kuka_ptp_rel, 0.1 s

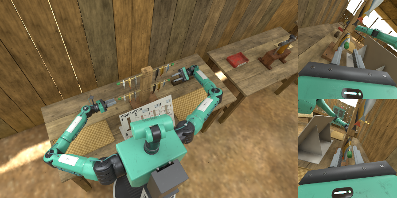R joints 74 70 -94 58 1 102 -140, 560 -508 222, -1 100 0, 87 1 50, 32. L joints 55 42 -71 97 -23 39 -69, 577 14 192, 0 -100 0, -90 0 43, 32. Torso joints 590. Base. Camera -215 240 1481, 45 -31 -84, -46 -88 8

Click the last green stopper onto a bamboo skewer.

END
